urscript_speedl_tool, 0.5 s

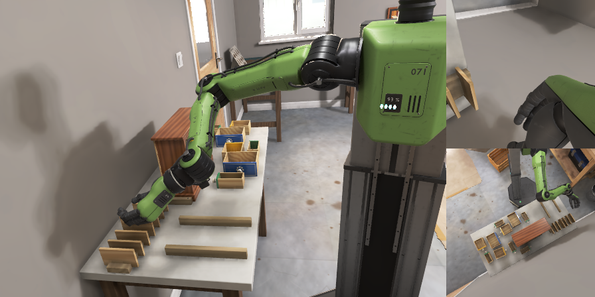R -291 449 649, -85 27 45, -30 44 -84, 25, tips 15 27 124, 21 67 125, 4 67 125, -12 67 121. Base. Camera 663, -5 42 91, 99 11 0

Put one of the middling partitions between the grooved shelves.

speedl(in_tool([0.090, 0.060, 0.006, -0.30, 0.34, 0.22]), a=5)
rq_move(189)
set_thumb([0.000, 0.000, 0.000])
set_index([0.000, 0.000, 0.000])
set_middle([0.000, 0.000, 0.000])
set_ring([0.000, 0.000, 0.000])
set_base([0.000, 0.000, 0.000])
